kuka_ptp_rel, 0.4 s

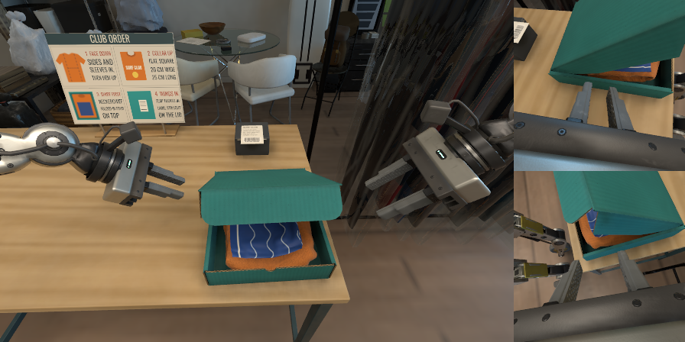R joints 72 77 -70 117 -65 67 -54, 382 -211 1014, 7 61 -79, 100 -3 6, 53. L joints 94 66 -109 110 -63 36 114, 453 168 964, 26 -67 -69, -96 -9 -27, 23. Torso joints 428. Base. Head 0 42. Camera 123 0 1307, 74 0 -67, 0 -100 0

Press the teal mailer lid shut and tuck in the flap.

R: PTP_REL {A1 13.08, A2 -13.22, A3 2.62, A4 1.81, A5 -6.85, A6 17.19, A7 20.61}
R: GRIP(56.7)
L: PTP_REL {A1 6.23, A2 -10.91, A3 0.09, A4 -10.65, A5 -4.03, A6 8.75, A7 8.92}
L: GRIP(10.0)
